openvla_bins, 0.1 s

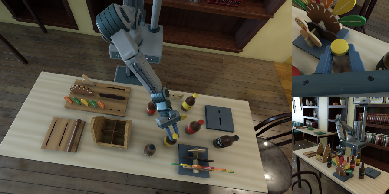R 141 197 716, 33 93 17, -90 37 -26, 26. Base. Camera 887, 7 -45 -89

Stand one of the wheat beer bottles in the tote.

126 123 118 129 128 130 0 128 128 128
